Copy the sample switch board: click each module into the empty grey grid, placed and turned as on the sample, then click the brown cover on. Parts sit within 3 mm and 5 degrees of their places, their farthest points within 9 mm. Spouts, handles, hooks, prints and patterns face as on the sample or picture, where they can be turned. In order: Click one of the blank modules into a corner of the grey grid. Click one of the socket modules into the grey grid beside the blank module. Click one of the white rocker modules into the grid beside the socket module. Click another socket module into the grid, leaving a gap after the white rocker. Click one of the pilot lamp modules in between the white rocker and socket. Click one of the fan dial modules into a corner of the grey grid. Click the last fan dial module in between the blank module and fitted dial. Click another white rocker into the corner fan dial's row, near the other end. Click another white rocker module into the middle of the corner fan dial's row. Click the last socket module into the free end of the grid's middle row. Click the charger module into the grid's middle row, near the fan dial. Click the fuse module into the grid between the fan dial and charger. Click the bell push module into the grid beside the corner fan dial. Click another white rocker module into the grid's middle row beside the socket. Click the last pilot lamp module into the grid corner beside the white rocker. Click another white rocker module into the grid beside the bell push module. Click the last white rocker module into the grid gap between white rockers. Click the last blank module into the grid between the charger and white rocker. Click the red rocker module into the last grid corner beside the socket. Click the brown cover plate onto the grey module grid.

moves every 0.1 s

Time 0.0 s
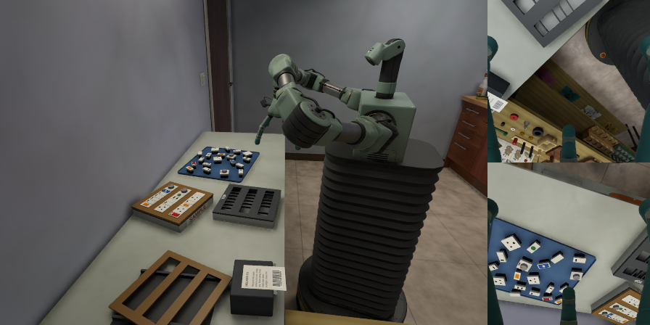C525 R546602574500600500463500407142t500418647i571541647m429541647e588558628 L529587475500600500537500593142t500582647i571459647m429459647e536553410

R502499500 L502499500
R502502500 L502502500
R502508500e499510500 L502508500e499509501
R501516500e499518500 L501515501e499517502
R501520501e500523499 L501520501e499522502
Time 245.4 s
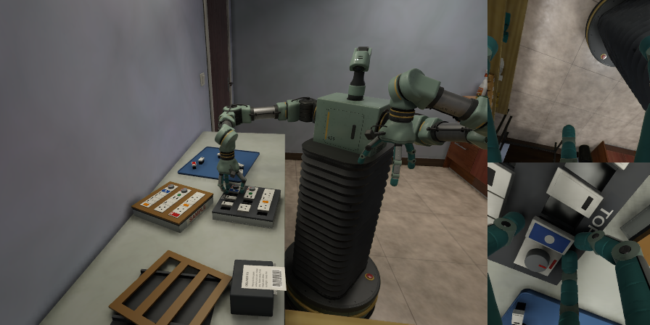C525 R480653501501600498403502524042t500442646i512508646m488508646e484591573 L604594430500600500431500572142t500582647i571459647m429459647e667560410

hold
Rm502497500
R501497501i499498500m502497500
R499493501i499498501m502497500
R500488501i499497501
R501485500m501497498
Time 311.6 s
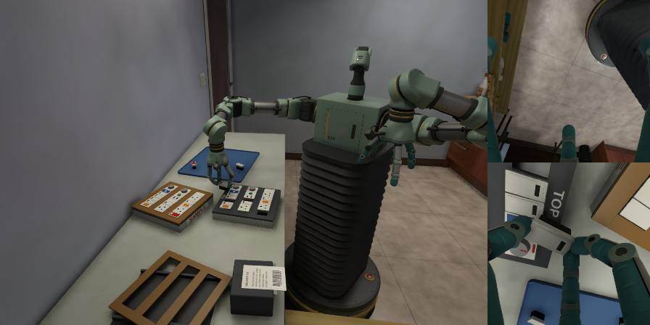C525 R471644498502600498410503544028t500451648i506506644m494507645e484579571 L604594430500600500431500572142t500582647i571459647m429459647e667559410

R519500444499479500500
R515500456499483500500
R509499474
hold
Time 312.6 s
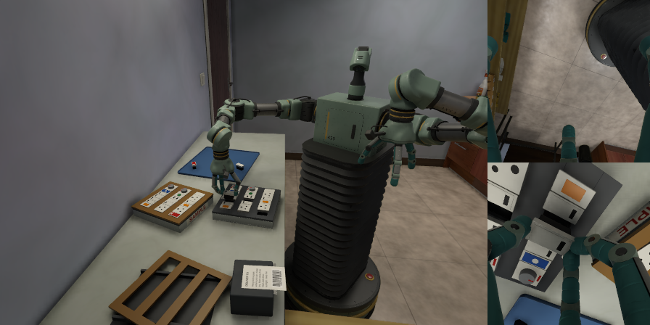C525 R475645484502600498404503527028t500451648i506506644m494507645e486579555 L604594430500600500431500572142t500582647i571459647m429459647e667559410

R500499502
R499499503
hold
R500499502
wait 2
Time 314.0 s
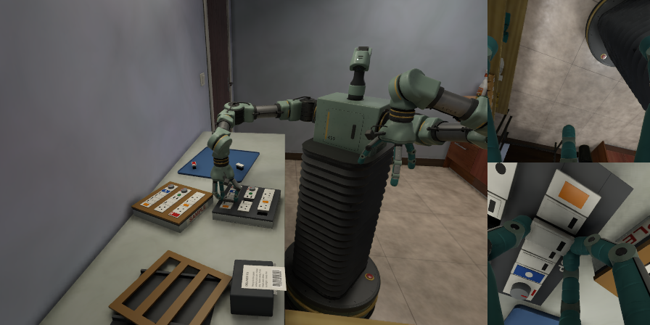C525 R475652484502600498403503526028t500451648i506506644m494507644e486583555 L604594430500600500431500572142t500582647i571459647m429459647e667559410

R501509502
hold
R501501501
R501498501
hold
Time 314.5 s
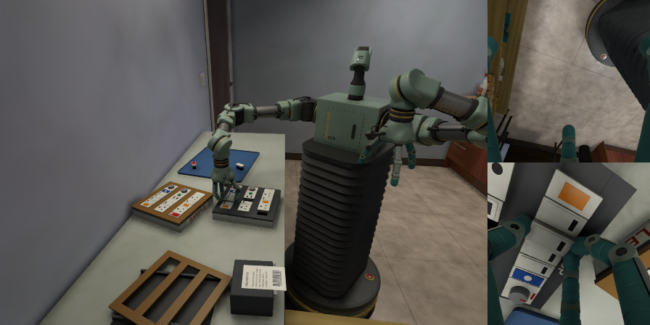C525 R475654484503600498404503526028t500451648i506506644m494507644e486584555 L604594430500600500431500572142t500582647i571459647m429459647e667559410

R501498501
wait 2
Rt500481499i506504500m494504500
Rt500477498
Rt500478497i506503499m494504499
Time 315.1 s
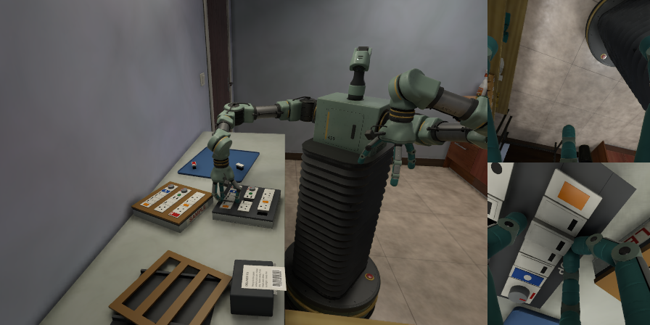C525 R475654484503600498403503526041t500439648i509508643m491509644e486584555 L604594430500600500431500572142t500582647i571459647m429459647e667559410

Rt500491498i506503500m494503500
Rt500502500i501500501m498500501
Rt500508500i499499501m501499501
Rt500513501i498498501m502498501
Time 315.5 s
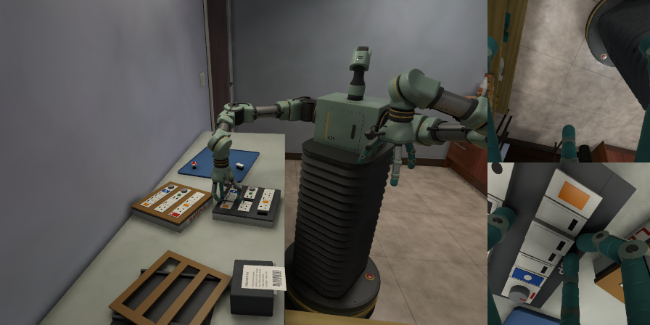C525 R475654484503600498403503526049t500436647i513510644m487510645e485584555 L604594430500600500431500572142t500582647i571459647m429459647e667559410

Rt500508500i499498501m502498501
Rt500501500i500498501m501498501
Rt500497500i500498502m500498501
Ri499497502
Ri498496501m500498500
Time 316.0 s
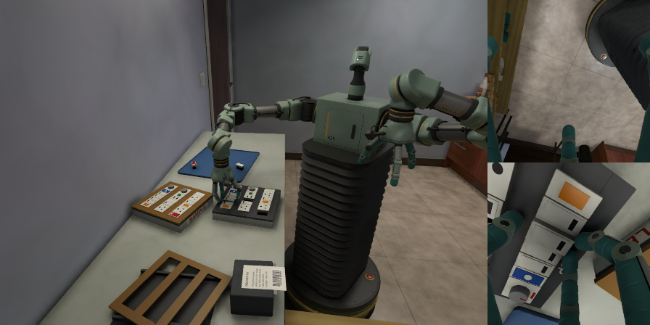C525 R475653484502600498403503526042t500441647i511508647m489508646e486584555 L604594430500600500431500572142t500582647i571459647m429459647e667559410

Ri498496501m500497500
Ri499497499
R501497501i499497498m501497500
R500493502i502499498
R500488502i504501499m501498499
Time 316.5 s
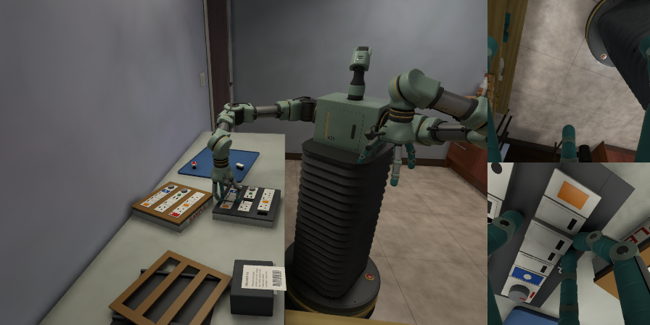C525 R475653484502600498403503526041t500441647i511507646m489507646e485584555 L604594430500600500431500572142t500582647i571459647m429459647e667559410

R501485501i505502499m501499499
R505486499501499501500i502502499m501501498
R511490497502499502500i499501500m500502499
R512494497502499503500i497499501m499501501
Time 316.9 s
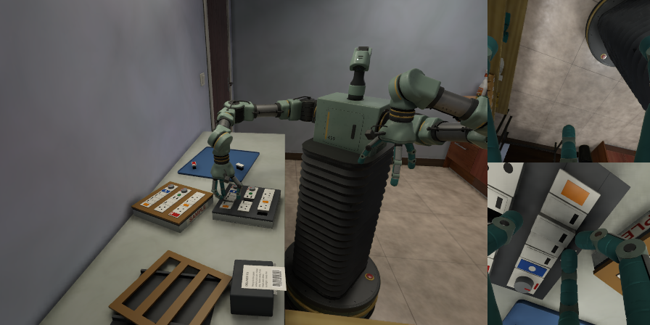C525 R476649484502600499403502525042t500441647i514508645m490507645e486581554 L604594430500600500431500572142t500582647i571459647m429459647e667559410

R510497498
Rt500501500
hold
hold
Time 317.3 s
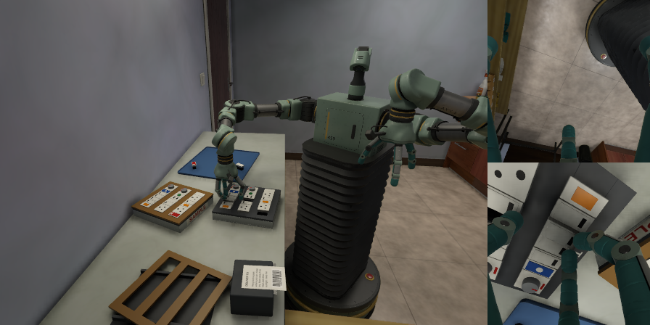C525 R478649483500600500403500525041t500442647i512507646m489507646e486581553 L604594430500600500431500572142t500582647i571459647m429459647e667559410

Ri500500501
Rt500513500i495497501m504497501
Rt500519500m504497500
Rt500518501
Rt500516500
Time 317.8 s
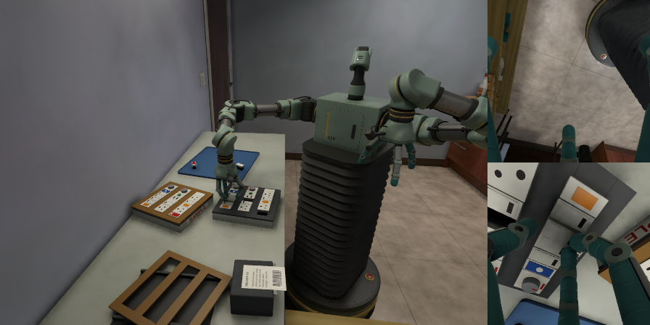C525 R478649483500600500403500525024t500459647i508505647m492505647e486581553 L604594430500600500431500572142t500582647i571459647m429459647e667559410

Rt500515500
Rt500512499
hold
hold
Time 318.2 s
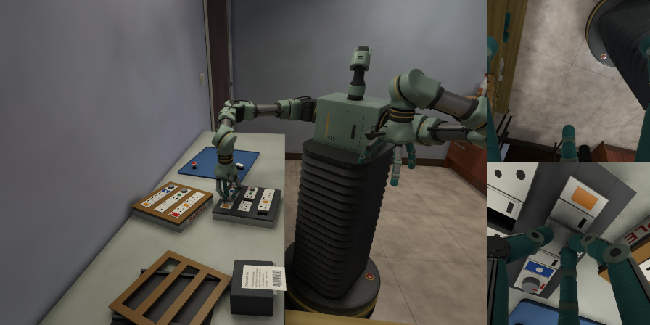C525 R478649483500600500403500525013t500474647i507504647m492504647e486581553 L604594430500600500431500572142t500582647i571459647m429459647e667559410

hold
Rt500501500
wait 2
R500503501
R501508501
R501512501
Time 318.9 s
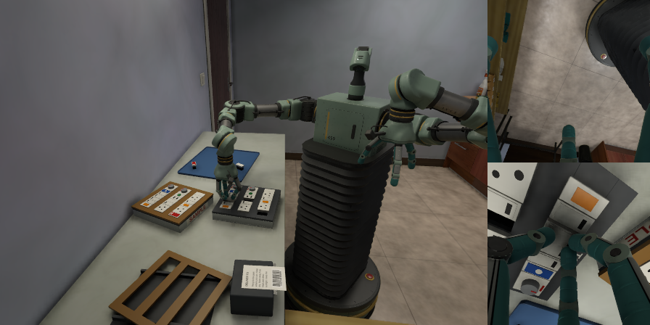C525 R478650483500600500403500525012t500475647i507504647m492504647e486581553 L604594430500600500431500572142t500582647i571459647m429459647e667559410

R501514502
R501519503
R501525503i502500500
R501524503i503500500
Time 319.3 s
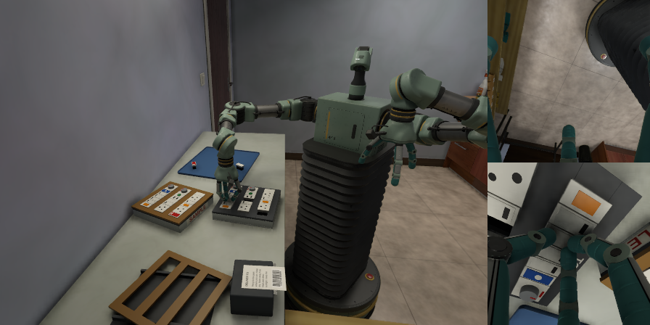C525 R479652483500600499403500525010t500477646i506504646m493504646e486583553 L605594430500600500431500572142t500582647i571459647m429459647e667559410

Rt500498501i504500501m501500501
Ri505499502m502499501
Rt500497502i505498503m505497500
hold
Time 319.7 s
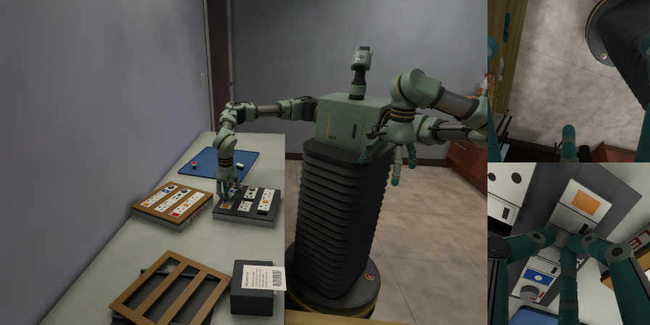C525 R478652483500600499403500526010t500476646i506504646m493504646e486583553 L605594430500600500431500572142t500582647i571459647m429459647e667560410

hold
R501508503t500499501i501501501m500501501
R502495505i501502502m500502502
R502481513501501500500t500500501i502502502
R503469525500503500500i502503503m499503503
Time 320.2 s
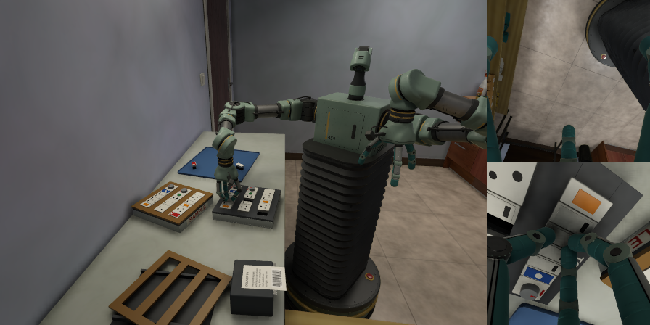C525 R479651484500600500403500526012t500475647i508504647m493505647e486582554 L604594429500600501430500572142t500582647i571459647m429459647e667560410

R505467543500506500500i500501500m500501500
R508476558500508500500i499499499m501499499
R508488567500509500500
R507495570500510500500i499499499
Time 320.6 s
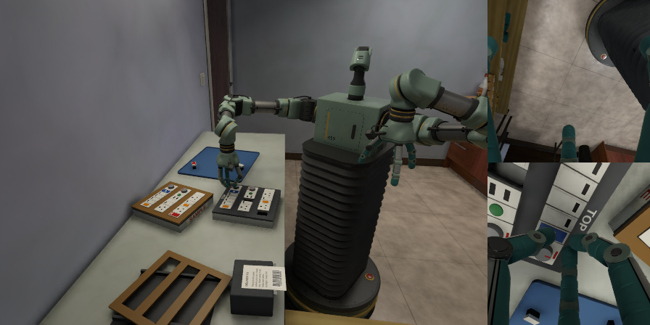C525 R480643499500600500406500533012t500476647i508505647m493505647e484577570 L605594430500600500431500572142t500582647i571459647m429459647e667559410

R506498571500510500500m500499499
R507499571500511500500
R507499572500511500500
R508499572501511499500
